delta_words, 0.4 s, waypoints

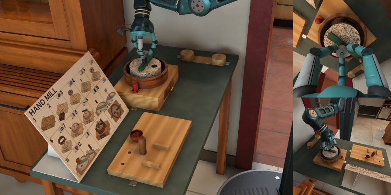R -58 794 1472, 0 100 0, 20 0 98, 30, tips 0 -23 153, 20 11 153, -20 12 154. Base. Camera 1785, -3 57 82, 100 6 0

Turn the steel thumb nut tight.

R away 1 tipaway 1 cw 46 close 17t500520489i475486484m526486483 B500500500
